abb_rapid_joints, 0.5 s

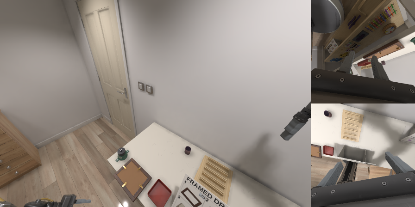R joints -25 141 38 108 -74 42 142, 452 -379 564, 0 0 -100, 0 -100 0, 110. L joints 16 82 -104 106 24 14 2, 208 412 75, 40 -59 -70, 91 16 39, 44. Torso joints 904. Base. Head 14 32. Camera 137 22 821, 82 21 -53, 25 -97 0
T_ROB_R: MoveAbsJ [-25.2,140.9,38.0,107.8,-74.3,42.4,142.2], vmax, fine, tool0;
T_ROB_R: g_MoveTo 110.0;
T_ROB_L: MoveAbsJ [16.0,82.2,-104.1,106.3,24.2,14.0,1.9], vmax, fine, tool0;
T_ROB_L: g_MoveTo 43.8;
Set_torso [903.6];
Set_base [0.0,0.0,0.0];
Set_head [14.3,32.1];

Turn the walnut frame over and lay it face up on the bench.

T_ROB_R: MoveAbsJ [-25.0,141.0,38.0,107.8,-74.4,42.5,142.1], vmax, fine, tool0;
T_ROB_L: MoveAbsJ [18.4,69.3,-105.0,87.4,37.8,37.0,-26.3], vmax, fine, tool0;
Set_torso [902.5];
Set_base [0.1,0.0,0.0];
